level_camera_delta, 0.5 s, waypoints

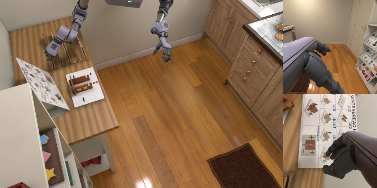R -669 1230 1218, -58 80 11, -17 1 -98, 24, tips 15 27 124, 22 66 125, 5 67 125, -11 40 66, -27 38 60. L 114 1182 1171, -41 72 -56, -59 25 76, 96, tips 15 12 123, 26 -105 124, 5 -106 125, -16 -106 122, -40 -102 103. Base. Camera 1425, -1 81 58, 100 1 0

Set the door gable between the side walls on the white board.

R500500499500500500500t500501500i500500500m500500500r500500500l500500499 L500500500500500500500 B598500325
